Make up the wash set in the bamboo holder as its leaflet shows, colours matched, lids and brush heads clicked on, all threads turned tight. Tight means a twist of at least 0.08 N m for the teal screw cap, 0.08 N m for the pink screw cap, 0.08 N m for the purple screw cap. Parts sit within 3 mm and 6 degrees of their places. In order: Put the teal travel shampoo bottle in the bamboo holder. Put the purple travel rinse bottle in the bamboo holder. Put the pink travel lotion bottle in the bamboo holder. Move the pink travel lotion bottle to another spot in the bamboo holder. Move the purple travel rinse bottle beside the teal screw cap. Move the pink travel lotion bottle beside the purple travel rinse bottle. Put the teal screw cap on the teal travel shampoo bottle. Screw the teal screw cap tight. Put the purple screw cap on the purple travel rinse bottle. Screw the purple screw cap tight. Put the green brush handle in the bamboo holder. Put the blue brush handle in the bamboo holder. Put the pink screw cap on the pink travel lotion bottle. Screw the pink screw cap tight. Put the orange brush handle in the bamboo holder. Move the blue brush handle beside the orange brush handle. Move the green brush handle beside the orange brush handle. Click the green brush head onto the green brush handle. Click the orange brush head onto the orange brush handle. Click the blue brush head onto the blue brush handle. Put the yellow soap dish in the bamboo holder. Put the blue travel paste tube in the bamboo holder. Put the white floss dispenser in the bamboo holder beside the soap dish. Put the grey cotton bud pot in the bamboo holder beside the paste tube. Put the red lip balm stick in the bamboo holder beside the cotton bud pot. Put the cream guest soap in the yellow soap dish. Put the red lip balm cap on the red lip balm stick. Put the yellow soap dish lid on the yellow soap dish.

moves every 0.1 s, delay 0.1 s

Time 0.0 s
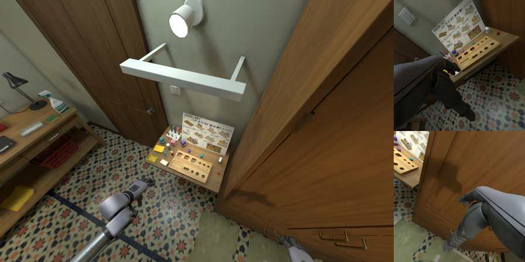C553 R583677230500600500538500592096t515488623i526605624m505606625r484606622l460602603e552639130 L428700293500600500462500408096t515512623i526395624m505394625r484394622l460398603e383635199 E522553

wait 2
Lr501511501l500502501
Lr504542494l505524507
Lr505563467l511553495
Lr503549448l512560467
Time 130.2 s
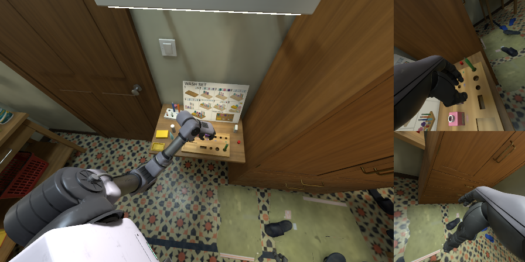C561 R575688192500600500572500570096t515488623i526605624m505606625r484606622l460602603e503629116 L510668337502600500402502481026t515474624i522433625m505432625r489460566l473462559e440646276 E545560

L446498538500485500500
L452498544500486500500
L458498551500485500500
L463499554500485500500
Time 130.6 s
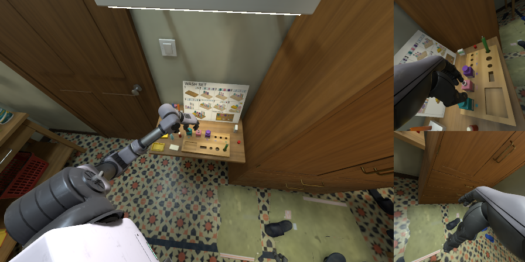C561 R575688192500600500572500570096t515488623i526605624m505606625r484606622l460602603e503629116 L489667354502600500408502461026t515474624i522433625m505432625r489460566l473462559e410636289 E545560

L466499556500485500500
L467499558500485501500
L467498559501485501500
L468499558501485501500
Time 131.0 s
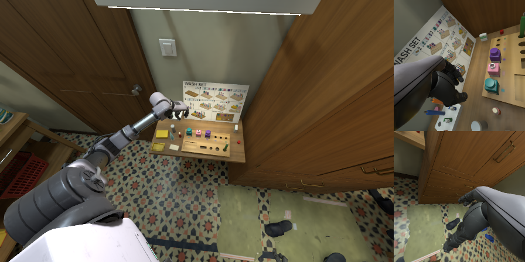C561 R575688192500600500572500570096t515488623i526605624m505606625r484606622l460602603e503629116 L475667377501600499419501442026t515474624i522433625m505432625r489460566l473462559e402625300 E545560

L467499559501485501500
L469500557501485500500
L471502553501486500500
L474505547501488501500
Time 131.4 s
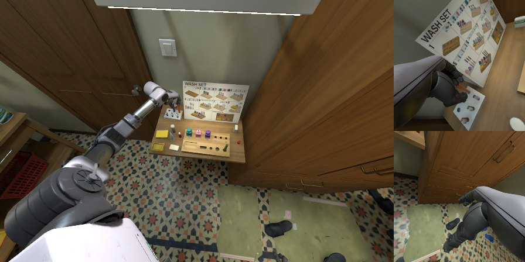C561 R575688192500600500572500570096t515488623i526605624m505606625r484606622l460602603e503629116 L461666402502600500433501426026t515474624i522433625m505432625r489460566l473462559e408620309 E545560

L483509533500492501500
L491511519501495501500
L497510508
L499506502
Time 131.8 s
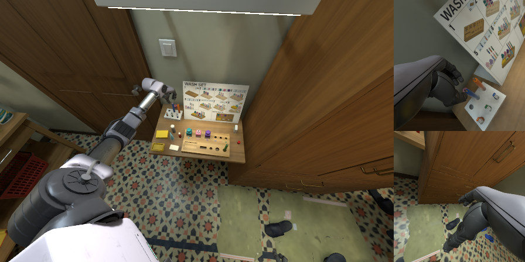C561 R575688192500600500572500570096t515488623i526605624m505606625r484606622l460602603e503629116 L454669414501600500441501419026t515474624i522433625m505432625r489460566l473462559e419617316 E545560

L501502501500500501500
L501501500
hold
hold
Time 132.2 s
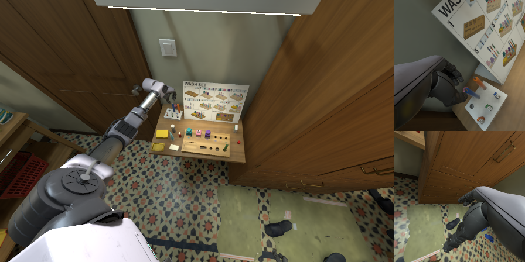C561 R575688192500600500572500570096t515488623i526605624m505606625r484606622l460602603e503629116 L454670414500600500442500419026t515474624i522433625m505432625r489460566l473462559e421617317 E545560

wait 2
L501508500
L501516501
L501523500
L500523500
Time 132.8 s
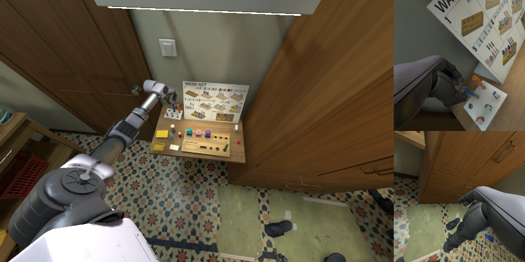C561 R575688192500600500572500570096t515488623i526605624m505606625r484606622l460602603e503629116 L455673414500600500441500419026t515474624i522433625m505432625r489460566l473462559e423617317 E545560

L500521500
L500517500t500499500i500502500m500502500
L501510501t500496500i500505500m500505500
L500506500m500505500
